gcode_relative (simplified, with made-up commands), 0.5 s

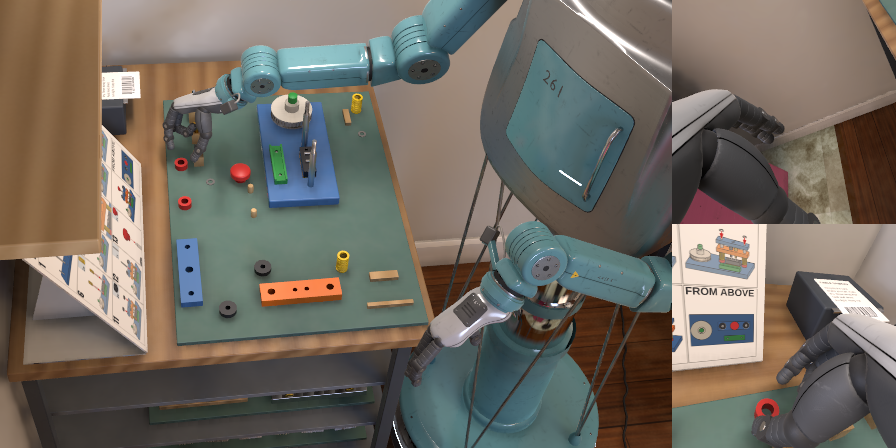R 491 -518 836, 38 19 -91, 44 -90 -1, 23, tips 15 20 125, 15 73 126, 6 44 74. L 390 124 921, 0 0 -100, -100 0 0, 96, tips 15 12 123, 21 -106 124, 4 -106 125. Base. Camera 1028 626 2105, -41 -51 -76, -83 55 8

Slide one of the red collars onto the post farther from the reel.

T1 G91 G1 X-0.4 Y-0.1 Z-5.5 A0.0 B0.0 C0.0 S22.8
